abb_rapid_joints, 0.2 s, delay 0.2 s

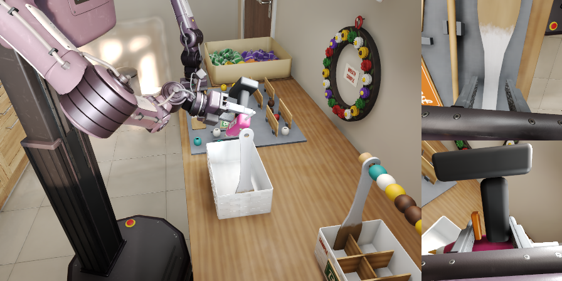R joints 52 17 -121 94 58 -55 1, 478 68 213, 87 30 -39, 49 -47 73, 50. L joints 55 78 -124 95 -22 -12 -148, 221 449 28, -1 0 -100, -94 -34 1, 44. Torso joints 888. Base. Camera 569 -671 656, -20 79 -57, 98 22 -5
T_ROB_R: MoveAbsJ [51.6,16.9,-120.8,93.7,58.2,-54.6,1.3], vmax, fine, tool0;
T_ROB_R: g_MoveTo 49.8;
T_ROB_L: MoveAbsJ [54.6,78.3,-123.8,95.4,-22.0,-12.1,-148.5], vmax, fine, tool0;
T_ROB_L: g_MoveTo 44.2;
Set_torso [887.8];
Set_base [0.0,0.0,0.0];

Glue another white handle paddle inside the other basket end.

T_ROB_R: MoveAbsJ [51.6,16.9,-120.8,93.8,58.4,-54.6,1.2], vmax, fine, tool0;
T_ROB_R: g_MoveTo 47.5;
T_ROB_L: MoveAbsJ [53.8,77.1,-123.9,94.1,-21.3,-11.7,-148.1], vmax, fine, tool0;
T_ROB_L: g_MoveTo 4.2;
